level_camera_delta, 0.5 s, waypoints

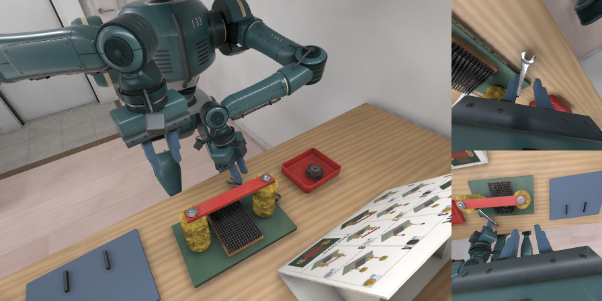R -130 295 314, 0 100 -1, -80 0 -60, 32. L 17 515 470, 31 94 -15, 43 0 90, 30. Base. Camera 571, -4 66 75, 100 6 0

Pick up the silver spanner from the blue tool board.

R500500500 L542522469500501500500 B500500500
